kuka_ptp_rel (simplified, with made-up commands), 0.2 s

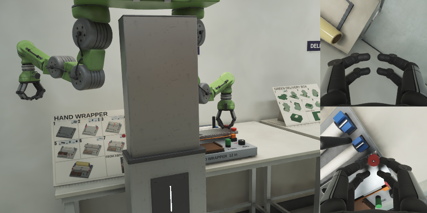R joints 57 -25 64 64 134 129 -159, 288 -504 110, 1 0 -100, -56 -83 0, 24, tips 18 -20 148, 18 21 148, -18 15 147, -18 -17 146. L joints 35 17 76 21 117 151 26, 497 492 311, 0 0 -100, -57 82 0, 14, tips 18 15 131, 18 -15 131, -18 -15 130, -18 15 131. Torso joints 841. Base. Camera -980 281 462, 94 -30 -15, -31 -95 -4

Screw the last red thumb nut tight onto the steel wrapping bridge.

R: GRIP(6.7)
R: SET_thumb({thumb_x 0.0, thumb_y 24.5, thumb_z -12.5})
R: SET_index({index_x 0.0, index_y -33.9, index_z -18.9})
R: SET_middle({middle_x 0.0, middle_y -33.8, middle_z -18.1})
R: SET_ring({ring_x 0.0, ring_y 33.1, ring_z -17.1})
